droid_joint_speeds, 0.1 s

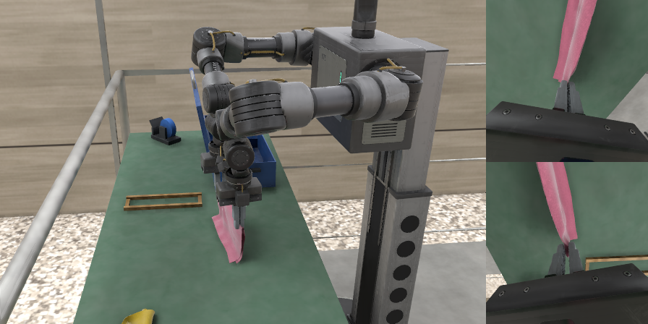R joints 96 0 -114 101 -65 1 94, 445 -14 104, 0 1 -100, 100 10 0, 9. L joints 97 24 -118 120 -63 -7 98, 424 174 102, -1 -2 -100, -100 -10 1, 3. Torso joints 777. Base. Camera 615 1271 786, -16 -90 -41, -98 18 0

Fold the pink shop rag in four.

[0.20, 0.01, 0.04, -0.02, -0.01, 0.21, -0.02, 0.95, 0.18, 0.04, 0.08, -0.01, -0.07, 0.22, -0.03, 0.95, -0.012, 0.000, 0.000, 0.00]
